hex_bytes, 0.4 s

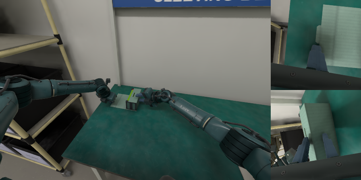R 25 447 532, -66 50 56, 52 84 -13, 32. L -166 497 552, 8 90 43, 93 8 -35, 0. Base. Head 15 36. Camera 1273, 0 59 81, 100 0 0

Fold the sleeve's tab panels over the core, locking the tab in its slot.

800800800800800800B628117FE7C9800800800FFF800800800800800
